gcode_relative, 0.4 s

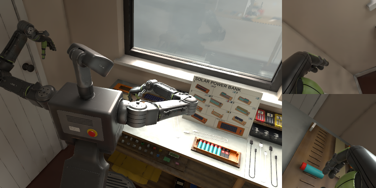R 463 -87 74, 3 13 -99, 32 94 13, 23, tips 15 28 124, 24 65 126, 7 66 125, -10 40 66, -22 39 60. L 403 446 394, 0 0 -100, -100 0 0, 96, tips 15 12 123, 21 -106 124, 4 -106 125, -13 -107 122, -28 -104 102. Base. Camera -603 -381 1006, 77 17 -62, 24 -97 3

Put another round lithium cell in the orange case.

T1 G91 G1 X6.5 Y19.4 Z-12.8 A0.4 B-0.5 C5.5 S22.6
T2 G91 G1 X-0.5 Y0.1 Z0.1 A-0.1 B0.1 C0.0 S96.0
